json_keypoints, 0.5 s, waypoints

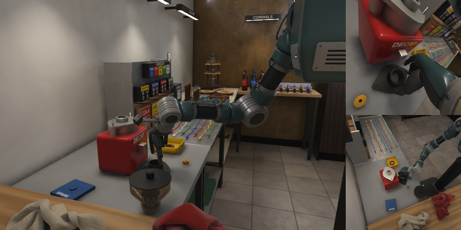R 533 -126 790, 1 1 -100, 65 -76 0, 54, tips 15 0 124, 15 94 125, 6 44 74, -10 40 66, -22 39 59. Base. Camera 183 675 1167, 32 -92 -25, -94 -33 -1
{"arm": {"points": [531.4, -127.0, 910.1, 508.6, -98.1, 790.1, 556.4, -154.5, 790.2], "thumb": [14.7, -0.2, 124.5], "index": [14.6, 93.7, 125.4], "middle": [6.4, 43.8, 74.0], "ring": [-10.2, 39.9, 66.0], "little": [-21.7, 39.0, 59.2]}, "base": [0.0, 0.0, 0.000]}

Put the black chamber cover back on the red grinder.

{"arm": {"points": [533.1, -126.4, 879.4, 512.4, -99.9, 759.3, 556.2, -151.5, 759.4], "thumb": [14.7, 3.8, 124.5], "index": [14.6, 88.7, 125.4], "middle": [6.5, 43.9, 73.7], "ring": [-10.2, 39.8, 66.0], "little": [-20.8, 38.9, 58.7]}, "base": [0.1, 0.1, -0.001]}
